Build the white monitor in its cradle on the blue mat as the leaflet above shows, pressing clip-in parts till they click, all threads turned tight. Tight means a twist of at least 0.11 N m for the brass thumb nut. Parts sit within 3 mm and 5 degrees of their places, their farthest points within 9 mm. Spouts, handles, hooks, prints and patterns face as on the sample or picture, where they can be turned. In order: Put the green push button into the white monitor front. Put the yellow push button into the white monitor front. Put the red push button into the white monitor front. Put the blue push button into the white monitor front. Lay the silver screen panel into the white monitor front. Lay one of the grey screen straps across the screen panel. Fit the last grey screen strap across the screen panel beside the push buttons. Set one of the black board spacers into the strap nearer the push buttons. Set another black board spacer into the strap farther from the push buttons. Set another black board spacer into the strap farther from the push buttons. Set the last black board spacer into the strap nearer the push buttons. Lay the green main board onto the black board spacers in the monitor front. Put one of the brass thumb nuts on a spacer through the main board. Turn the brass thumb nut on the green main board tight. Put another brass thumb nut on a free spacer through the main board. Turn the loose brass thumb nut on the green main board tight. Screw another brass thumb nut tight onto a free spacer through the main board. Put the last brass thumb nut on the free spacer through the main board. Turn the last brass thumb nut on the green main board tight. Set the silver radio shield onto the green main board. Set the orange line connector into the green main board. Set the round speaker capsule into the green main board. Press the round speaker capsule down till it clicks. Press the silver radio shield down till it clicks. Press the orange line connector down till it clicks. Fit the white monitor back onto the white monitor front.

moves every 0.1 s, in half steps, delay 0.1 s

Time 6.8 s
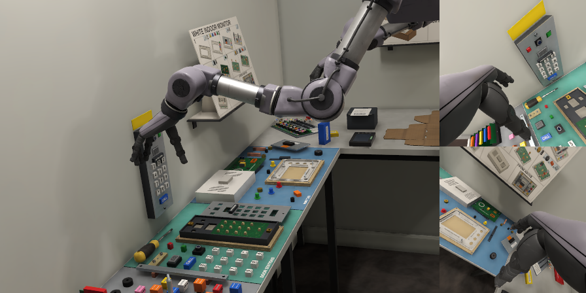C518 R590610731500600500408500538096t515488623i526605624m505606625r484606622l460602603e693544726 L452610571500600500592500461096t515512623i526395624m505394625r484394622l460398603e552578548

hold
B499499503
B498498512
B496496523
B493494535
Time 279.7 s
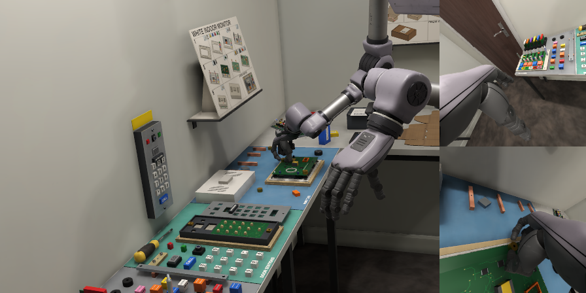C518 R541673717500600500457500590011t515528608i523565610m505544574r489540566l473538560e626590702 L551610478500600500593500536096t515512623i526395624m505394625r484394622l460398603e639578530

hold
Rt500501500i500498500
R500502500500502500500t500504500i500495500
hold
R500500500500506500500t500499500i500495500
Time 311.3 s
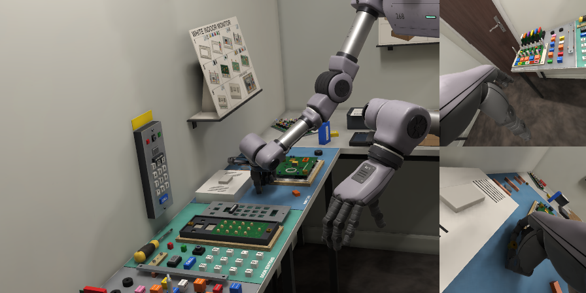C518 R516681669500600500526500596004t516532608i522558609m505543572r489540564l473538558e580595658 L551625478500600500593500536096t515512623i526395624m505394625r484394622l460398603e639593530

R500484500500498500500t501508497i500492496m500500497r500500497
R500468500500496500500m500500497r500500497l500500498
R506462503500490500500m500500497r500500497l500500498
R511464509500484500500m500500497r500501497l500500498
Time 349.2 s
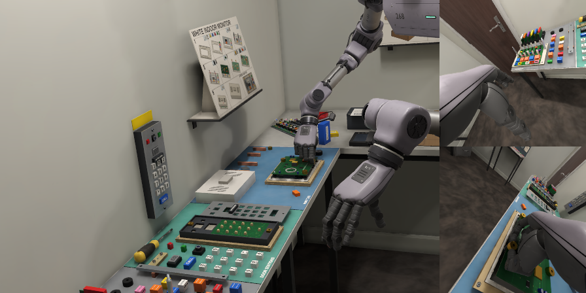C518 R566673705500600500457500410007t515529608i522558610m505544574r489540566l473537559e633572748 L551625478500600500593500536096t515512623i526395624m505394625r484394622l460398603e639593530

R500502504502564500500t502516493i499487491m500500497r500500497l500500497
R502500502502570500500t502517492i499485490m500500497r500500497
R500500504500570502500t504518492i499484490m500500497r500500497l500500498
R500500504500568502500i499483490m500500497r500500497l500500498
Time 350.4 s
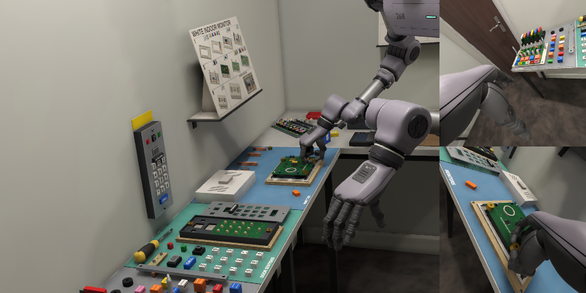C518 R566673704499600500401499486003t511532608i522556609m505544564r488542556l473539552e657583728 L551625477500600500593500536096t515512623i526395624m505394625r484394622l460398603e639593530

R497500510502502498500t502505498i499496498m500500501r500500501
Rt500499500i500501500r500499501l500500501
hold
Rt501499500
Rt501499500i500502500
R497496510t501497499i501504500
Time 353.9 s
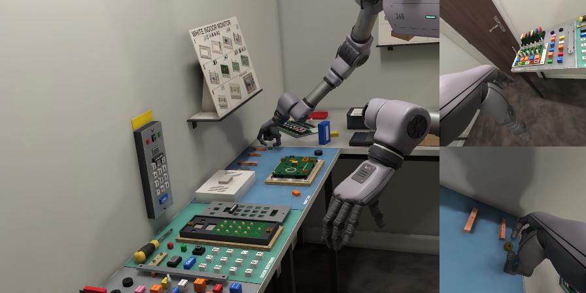C518 R535678779500600500429500571015t515526608i523567610m505544574r489540566l473538559e615584738 L551625478500600500593500536096t515512623i526395624m505394625r484394622l460398603e639593530

R498516500
R500510500
hold
hold
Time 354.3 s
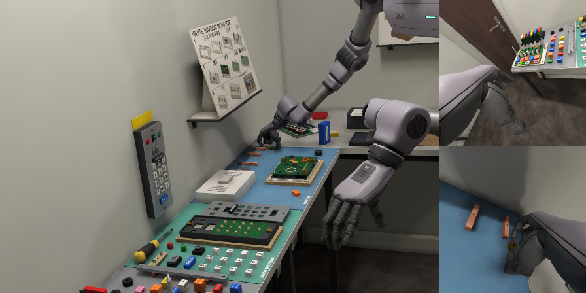C518 R534681779500600500429500571015t515526608i523567609m505544574r489540566l473538559e614586736 L551625478500600500593500536096t515512623i526395624m505394625r484394622l460398603e639593530

Rt500503500i500497500
Rt500504500i500495500
hold
Rt500503500i500495500
Ri500495500
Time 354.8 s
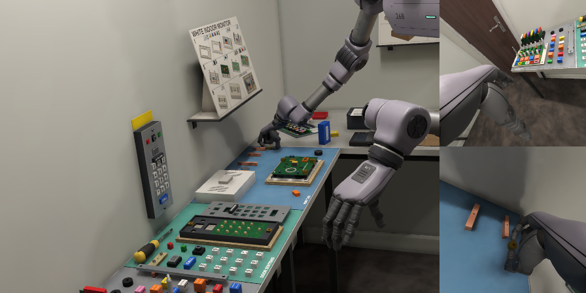C518 R534681779500600500429500571008t515530608i522562609m505544574r489540566l473538559e614586736 L551625478500600500593500536096t515512623i526395624m505394625r484394622l460398603e639593530

Rt500502500i500495500
Rt500503500i500495500
Rt500500499i500499499
Rt501503498i500497497m500500499r500500499l500500499
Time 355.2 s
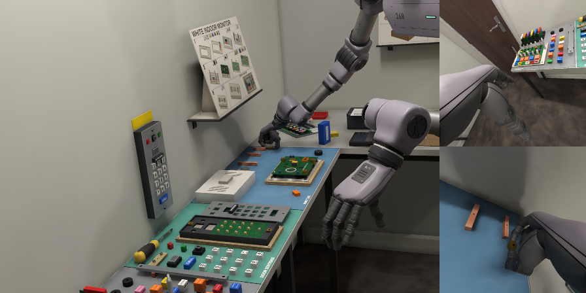C518 R534681779500600500429500571005t515531609i522558610m505544574r489540566l473538559e614586736 L551625478500600500593500536096t515512623i526395624m505394625r484394622l460398603e639593530

Rt501506497i500494496m500500497r500500497l500500497
R500490500t501507497
R498474498500496500500t501508498i500492497m500500497r500500497
R498466486500490500500m500500497r500500497l500500498
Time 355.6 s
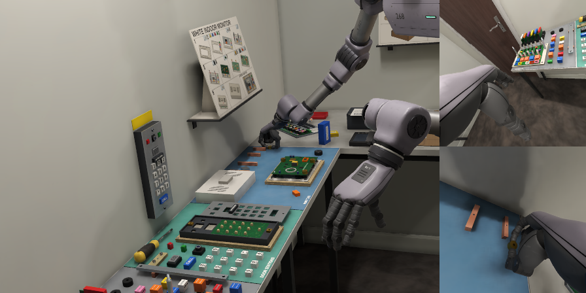C518 R534678779500600500429500570004t515532607i522558609m505544571r489540563l473538556e615584738 L551625478500600500593500536096t515512623i526395624m505394625r484394622l460398603e639593530

R497470462500482500500m500500497l500500498
R497480440500474500500t501508497i499492496m500500497r500500497l500500498
R495486426500468500500m500500497l500501498
R492488420498464500500m500500497r500501497l500501498
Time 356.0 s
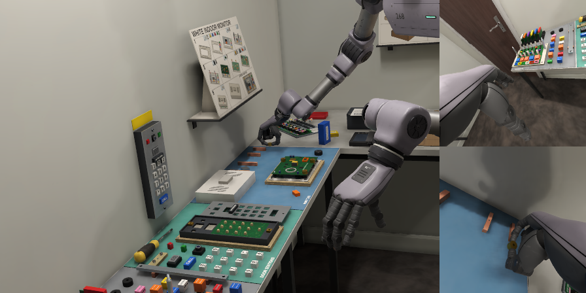C518 R533673768500600501417499556004t515532608i522558610m505544567r489540559l473538554e621580743 L551625478500600500593500536096t515512623i526395624m505394625r484394622l460398603e639593530

R492490416498462500500
R494490418500462500500m500501497r500501498l500501498
R496490418500462498500
R494490418498462498500
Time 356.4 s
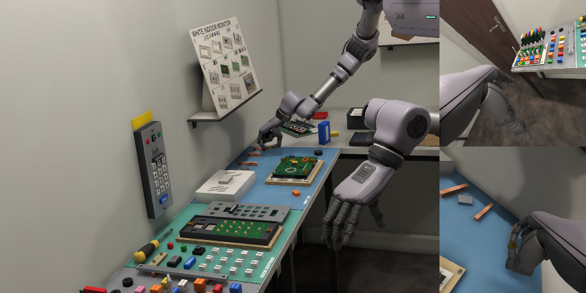C518 R532671750500600501405500531004t515532608i522558610m505545563r488541557l472539552e625580743 L551625478500600500593500536096t515512623i526395624m505394625r484394622l460398603e639593530

R492490418498462500500r500501499l500501499
R494490420498462500500
R494490416500460500500
R492490416500462500500
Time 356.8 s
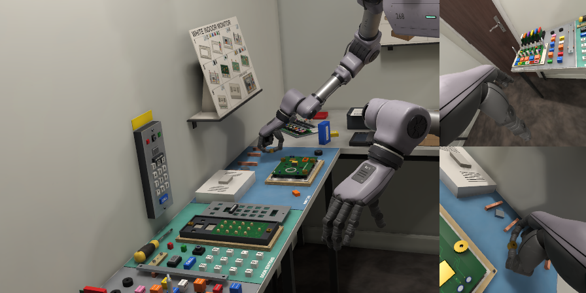C518 R531669732500600501400500503004t515532608i522558610m505545563r488542556l472540551e627582741 L551625478500600500593500536096t515512623i526395624m505394625r484394622l460398603e639593530

R492490416498462500500
R494490420498462500500
R494490420500460500500
R492488418500460498500
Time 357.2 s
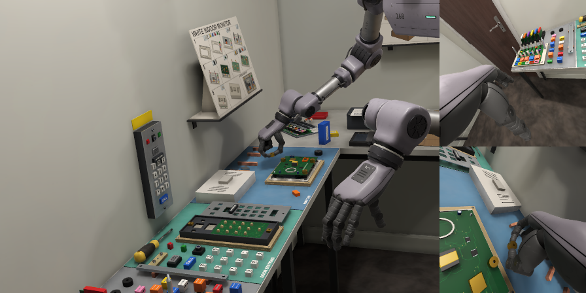C518 R530667715499600501403500475004t515532608i522558610m505545563r488542556l472540551e626586736 L551625478500600500593500536096t515512623i526395624m505394625r484394622l460398603e639593530

R494490418500462498500
R492490418498464500500
R495490422498466500500
R494496436500472500500
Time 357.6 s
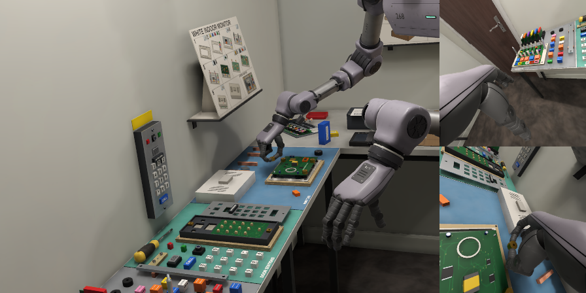C518 R529665697500600500413500450004t515532608i522558610m505545563r488542556l472540551e624592730 L551625478500600500593500536096t515512623i526395624m505394625r484394622l460398603e639593530

R497510454500478500500
R499522474500486498500
R499528490500492498500
R500524500
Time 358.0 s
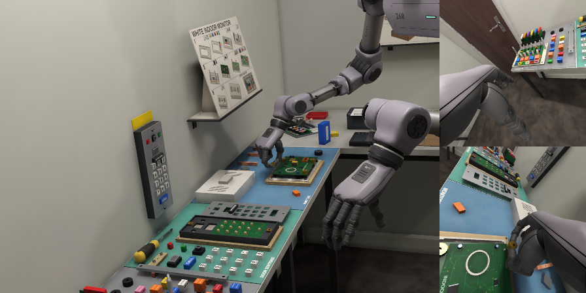C518 R529669691500600501420501440004t515532608i522558610m505545563r488542556l472540551e622596723 L551625478500600500593500536096t515512623i526395624m505394625r484394622l460398603e639593530

R500512502
R500504502
hold
hold
R500504500
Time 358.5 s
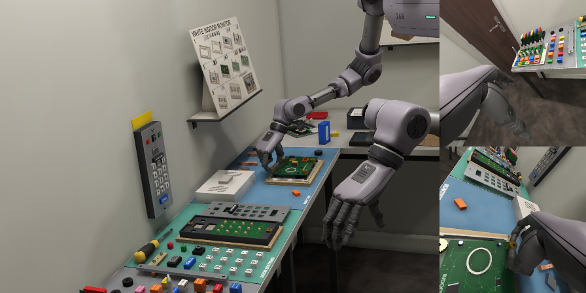C518 R528671691500600500420500440004t515532608i522558610m505545563r488542556l472540551e622596722 L551625478500600500593500536096t515512623i526395624m505394625r484394622l460398603e639593530

R500506500
R500508498
R500506500
R500506500
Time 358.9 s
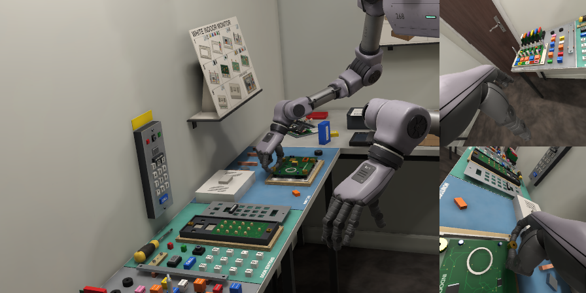C518 R528672691500600500420500440004t515532608i522557610m505545563r488542556l472540551e622597721 L551625478500600500593500536096t515512623i526395624m505394625r484394622l460398603e639593530

hold
R502504500
hold
hold
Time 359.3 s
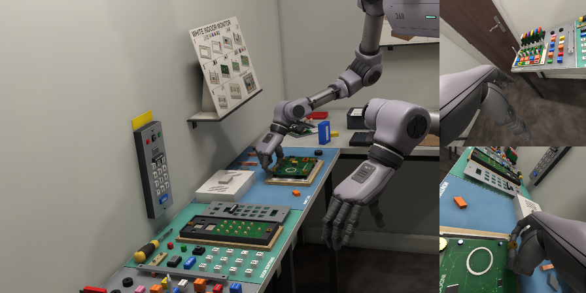C518 R528672691500600500420500440004t515532608i522557610m505545563r488542556l472540551e621597721 L551625478500600500593500536096t515512623i526395624m505394625r484394622l460398603e639593530

R502494500
R502488500i499491495r500501500
R500490500
hold
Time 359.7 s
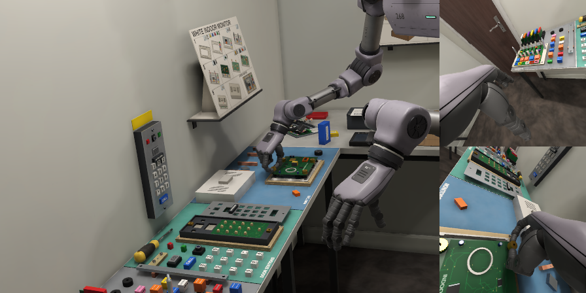C518 R529671691500600500420500440004t515532608i522557610m505545563r488543556l472540551e622596722 L551625478500600500593500536096t515512623i526395624m505394625r484394622l460398603e639593530

hold
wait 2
R504500500
R506500499
R506500499
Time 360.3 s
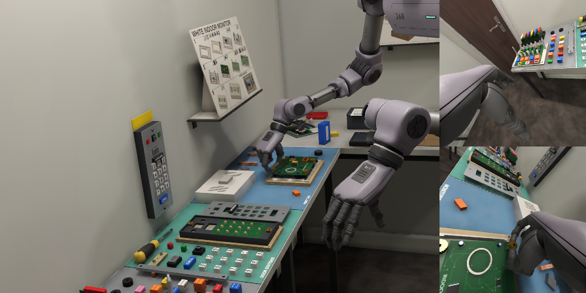C518 R529671691500600500420501440004t515532608i522557610m505545563r488543556l472540551e622596722 L551625478500600500593500536096t515512623i526395624m505394625r484394622l460398603e639593530

hold
hold
R500502500
R502506500
R502508500
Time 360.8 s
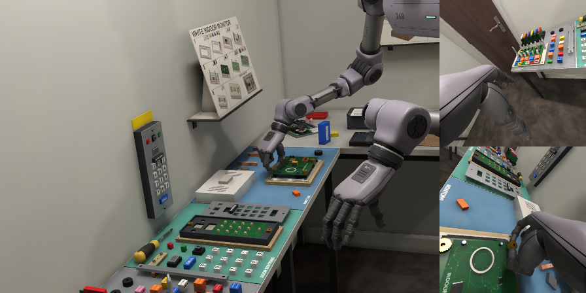C518 R530671691500600500420501440004t515532608i522557610m505545563r488543556l472540551e623596722 L551625478500600500593500536096t515512623i526395624m505394625r484394622l460398603e639593530

R500508500t503507498
R500506500
hold
hold
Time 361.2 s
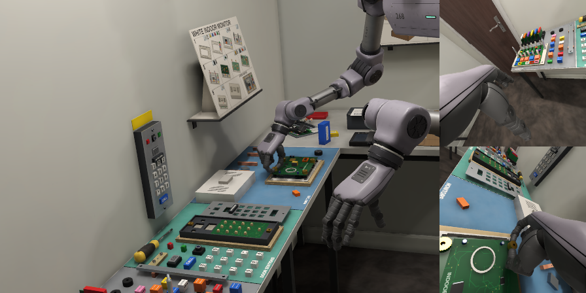C518 R530672691500600500420500440004t516532608i522557609m505545563r488543556l472540551e623597722 L551625478500600500593500536096t515512623i526395624m505394625r484394622l460398603e639593530

R500502502
hold
R498500500
R498500500
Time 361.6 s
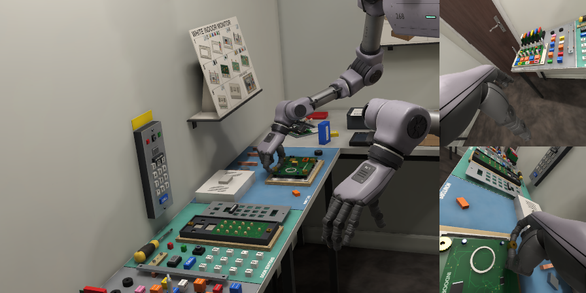C518 R529672691500600500420500440004t516532608i522557609m505545563r488543556l472540551e622597722 L551625478500600500593500536096t515512623i526395624m505394625r484394622l460398603e639593530

hold
R500502500
R500504500
hold
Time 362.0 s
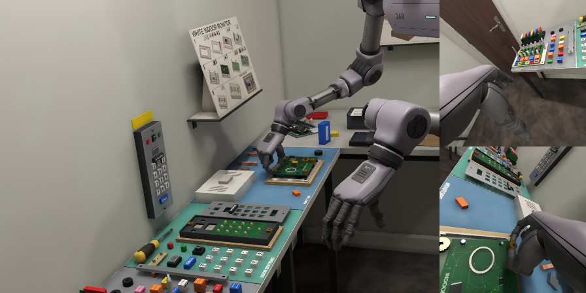C518 R529672691500600500420500440004t516532608i522557610m505545563r488543556l472540551e622597721 L551625478500600500593500536096t515512623i526395624m505394625r484394622l460398603e639593530

hold
R502502502
hold
hold
R502502502500516500500
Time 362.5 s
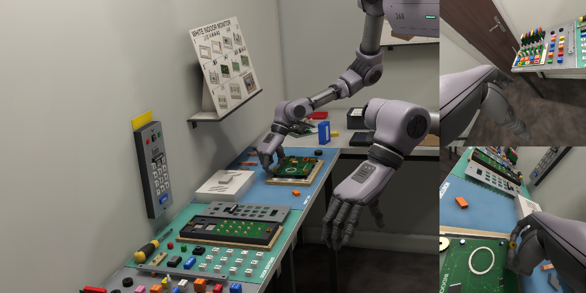C518 R529672690500600500420500440005t516531609i522557609m505545563r488543556l472540551e622597721 L551625478500600500593500536096t515512623i526395624m505394625r484394622l460398603e639593530

R502502502500534500500
R502502502500556500500
R502502504500570500500
R502502502500578500500
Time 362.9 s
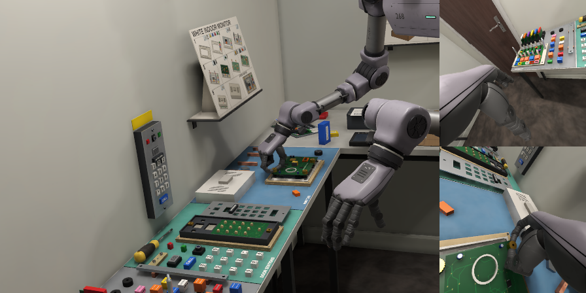C518 R529672691500600500404500473005t516531609i522557609m505545563r488543556l472540551e628600714 L551625478500600500593500536096t515512623i526395624m505394625r484394622l460398603e639593530

R502502502502578500500
R502502502502568500500
R502500500502550500500
R500500500500530500500
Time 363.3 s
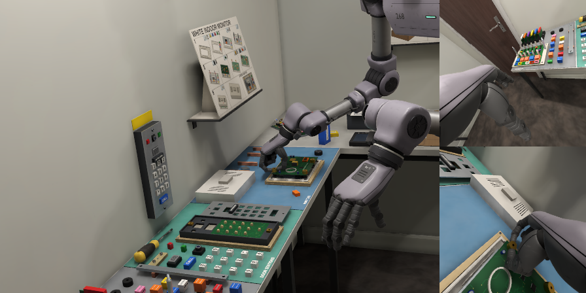C518 R530672691500600500402500521005t516531609i522557609m505545563r488543556l472540551e631604703 L551625478500600500593500536096t515512623i526395624m505394625r484394622l460398603e639593530

hold
hold
Rt501509496
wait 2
Rt501504499i500496498
Rt501500500i500499500
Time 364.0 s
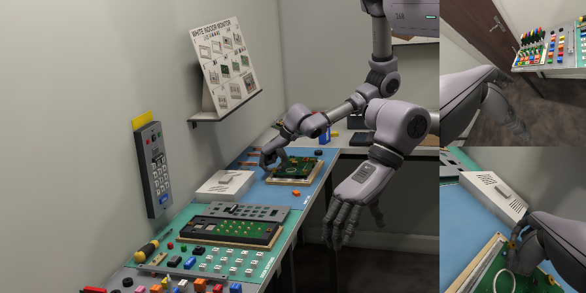C518 R530672691500600500403500526006t516529609i522557610m505545563r488543556l472540551e631605702 L551625478500600500593500536096t515512623i526395624m505394625r484394622l460398603e639593530

Rt500499500i500501500
hold
Rt500499500i500501500
Ri500502500
Rt500497500i500503500
hold
Rm500500501
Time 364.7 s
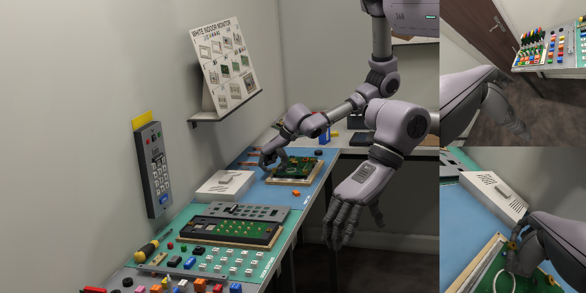C518 R530672691500600500403500526011t516527609i522560609m505545563r488543556l472540551e631605702 L551625478500600500593500536096t515512623i526395624m505394625r484394622l460398603e639593530

Rt500501500i500502500m500499505r500498504l500499504
Rt500503500i500502500m500500506r500499505l501497505
Rm500500506r500499505l501498506
Rm500500506r500499505l500499505
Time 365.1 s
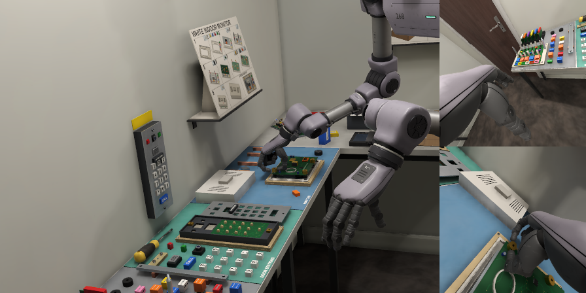C518 R529672691500600500403500526010t516528609i522563610m505544569r488542560l473538556e631605702 L551625478500600500593500536096t515512623i526395624m505394625r484394622l460398603e639593530

R500498500500496500500t500502499r500499504
R500498500500476500500r500499503
R500500502500446500500
R500500502500422500500
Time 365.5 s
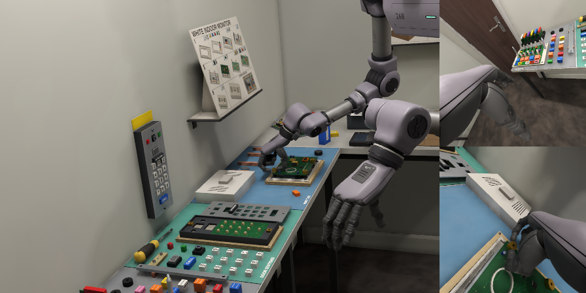C518 R530672691500600500400500507009t516530608i522563610m505544573r489540565l473538559e631603706 L551625478500600500593500536096t515512623i526395624m505394625r484394622l460398603e639593530

R500498502500410500500
R500498498500428502500r500500501
R499500490498466502500m500500501
R500502480
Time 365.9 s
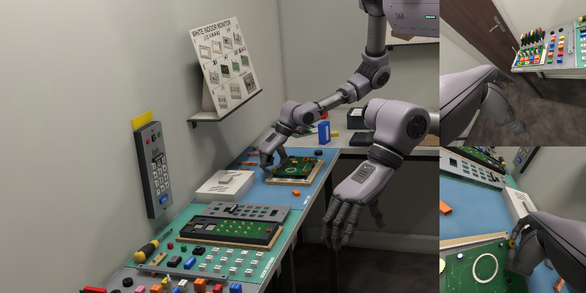C518 R529672691499600501408500460008t516530608i522563610m505544573r489540565l473538559e627599717 L551625478500600500593500536096t515512623i526395624m505394625r484394622l460398603e639593530

R497502472l500500501
R506500483
R527500509t500501500
R527500527
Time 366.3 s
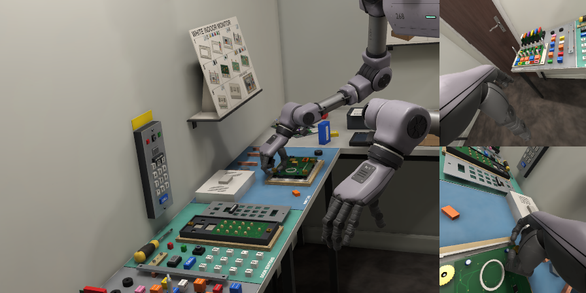C518 R532672688499600500409500460008t515530608i522563610m505544574r489540566l473538560e629600715 L551624477500600500593500536096t515512623i526395624m505394625r484394622l460398603e639593530

R501500526
R481500522
R482500534
R481500526
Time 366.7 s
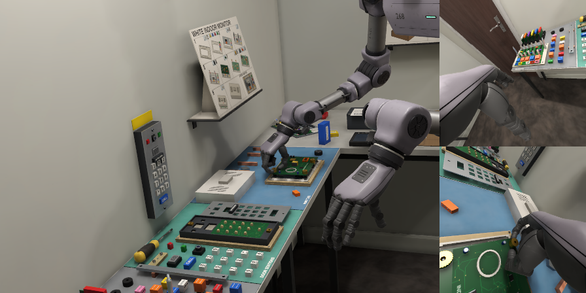C518 R530672693499600500409499459010t515530608i523565610m505544574r489540566l473538560e627597720 L551625477500600500593500536096t515512623i526395624m505394625r484394622l460398603e639593530

R467502496i500497499
R470500471
R501500472i500499500
R521500477i500501500
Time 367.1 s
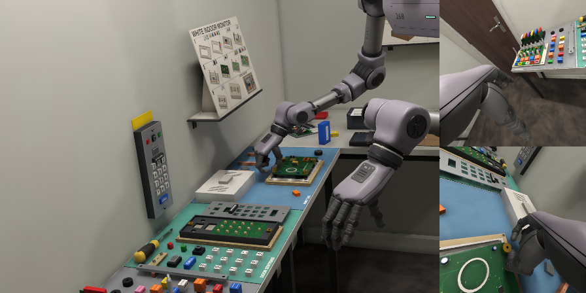C518 R526672691499600500409500459008t514530608i522562609m505544574r489540566l473538560e624600716 L551625478500600500593500536096t515512623i526395624m505394625r484394622l460398603e639593530

R521502469i500501500
R519502476t503502499
R530500502500500500500
R527500527t502503499
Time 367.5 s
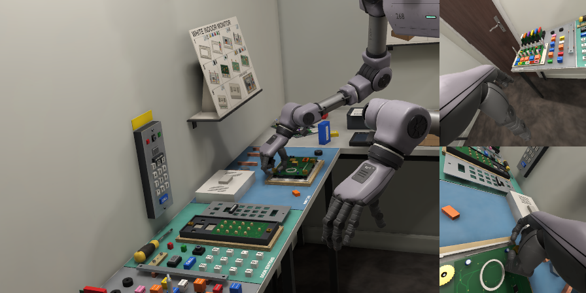C518 R532673688500600500409500460009t515530608i522563609m505544574r489540566l473538560e629600715 L551624477500600500593500536096t515512623i526395624m505394625r484394622l460398603e639593530

R501500528t501501500
R481500524t500500501
R480500535i500498500
R481500526t499499500
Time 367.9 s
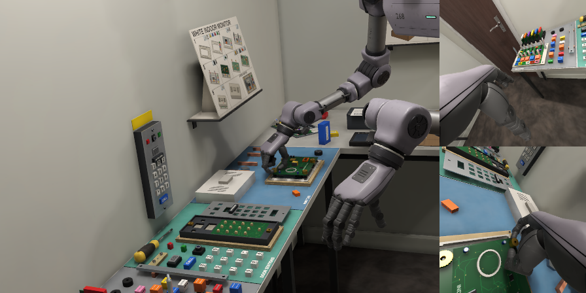C518 R530673694500600500409500459009t516530609i523565610m505544574r489540566l473538560e627598720 L551624477500600500593500536096t515512623i526395624m505394625r484394622l460398603e639593530

R469500494i499497499
R470498471
R499500472
R521502477i500501500
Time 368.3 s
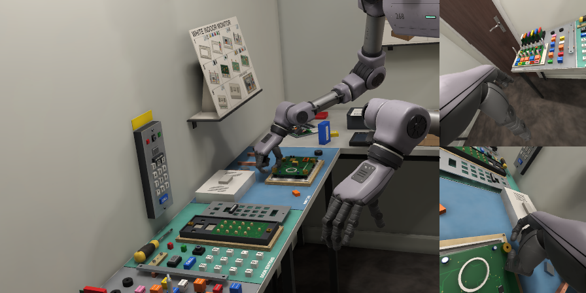C518 R526672691500600501409500459009t514529608i522562609m505544574r489540566l473538560e624600716 L551625478500600500593500536096t515512623i526395624m505394625r484394622l460398603e639593530

R521502469t502501500
R521502475
R530500502t503504499
R527500527
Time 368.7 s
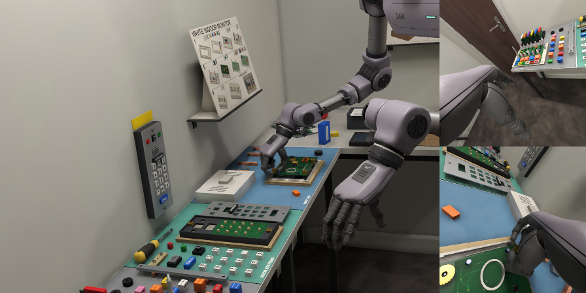C518 R532673688500600500409500459009t515530608i522563609m505544574r489540566l473538560e629600715 L551624477500600500593500536096t515512623i526395624m505394625r484394622l460398603e639593530

R501500528t501501500
R479500525t500499500i500499500
R480500535
R481500526t499499500
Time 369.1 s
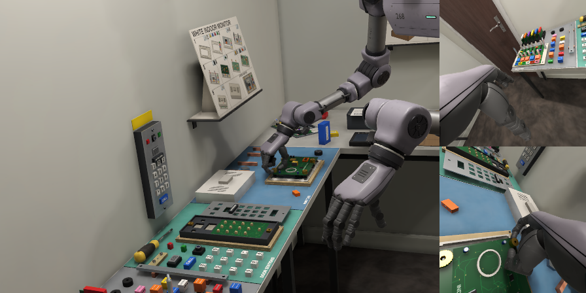C518 R530673694500600500409500459009t516530608i523565610m505544574r489540566l473538560e627598720 L551624477500600500593500536096t515512623i526395624m505394625r484394622l460398603e639593530

R469500494i500497499
R470498469
R499500472i500501500
R522502479i500501500
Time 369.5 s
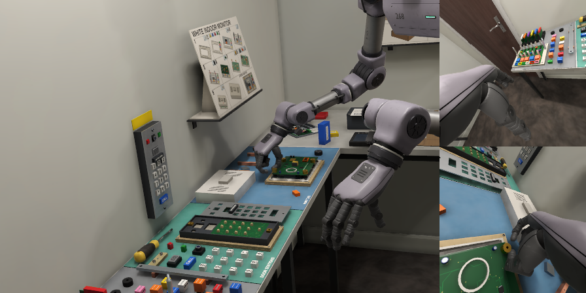C518 R526673691500600501409500459009t514529608i522562609m505544574r489540566l473538560e624600716 L551625478500600500593500536096t515512623i526395624m505394625r484394622l460398603e639593530

R521502469t502501500
R521502475
R532500502t503503500
R527500527t502503500
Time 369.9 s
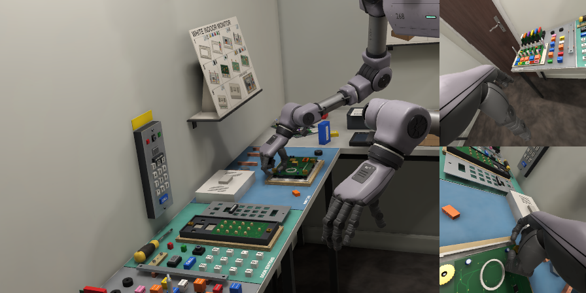C518 R532673688500600500409500459009t515530608i522563609m505544574r489540566l473538560e629600715 L551624477500600500593500536096t515512623i526395624m505394625r484394622l460398603e639593530

R499500526t501501500
R479500523t499500500i500499500
R480500535
R481500526
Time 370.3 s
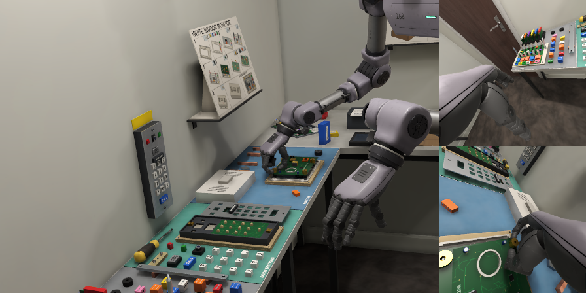C518 R530673693500600500409500459009t516530609i522565610m505544574r489540566l473538560e627598720 L551625477500600500593500536096t515512623i526395624m505394625r484394622l460398603e639593530

R469500496i500497499
R470500471i500499500
R499500472
R520500485
